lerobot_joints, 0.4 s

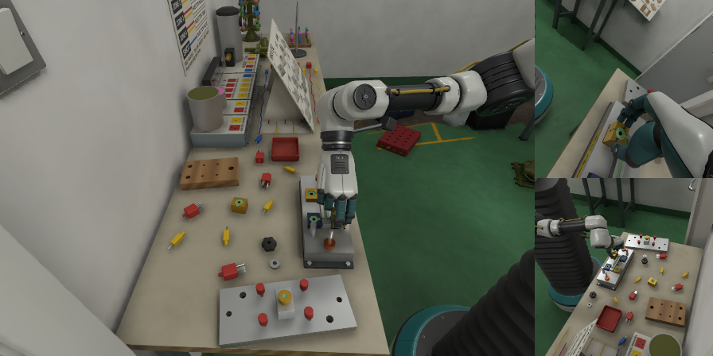R joints 12 34 84 70 -84 -72, 431 -347 74, 2 3 -100, 38 93 3, 30, tips 15 24 124, 24 69 125, 6 69 125, -10 41 58, -21 40 53. Torso joints 443. Base. Camera 696 -2 550, -22 -71 -67, -94 33 -4
{"j1.pos": 12.3, "j2.pos": 33.9, "j3.pos": 83.5, "j4.pos": 70.0, "j5.pos": -83.7, "j6.pos": -71.5, "grip.pos": 32, "thumb_x.pos": 15.1, "thumb_y.pos": 23.7, "thumb_z.pos": 124.0, "index_x.pos": 23.8, "index_y.pos": 69.2, "index_z.pos": 125.0, "middle_x.pos": 5.8, "middle_y.pos": 69.2, "middle_z.pos": 125.2, "ring_x.pos": -9.5, "ring_y.pos": 40.9, "ring_z.pos": 57.5, "little_x.pos": -21.3, "little_y.pos": 40.3, "little_z.pos": 52.7, "t1.pos": 443.0, "forward.pos": 0.0, "left.pos": 0.0, "turn_left.pos": 0.0}

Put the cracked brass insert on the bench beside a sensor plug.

{"j1.pos": 11.6, "j2.pos": 39.1, "j3.pos": 90.8, "j4.pos": 69.7, "j5.pos": -77.8, "j6.pos": -53.0, "grip.pos": 17, "thumb_x.pos": 17.3, "thumb_y.pos": 47.5, "thumb_z.pos": 117.1, "index_x.pos": 21.9, "index_y.pos": 57.9, "index_z.pos": 122.0, "middle_x.pos": 5.4, "middle_y.pos": 56.9, "middle_z.pos": 120.9, "ring_x.pos": -10.0, "ring_y.pos": 41.4, "ring_z.pos": 56.9, "little_x.pos": -21.3, "little_y.pos": 41.3, "little_z.pos": 50.8, "t1.pos": 443.1, "forward.pos": -0.1, "left.pos": 0.0, "turn_left.pos": 0.0}
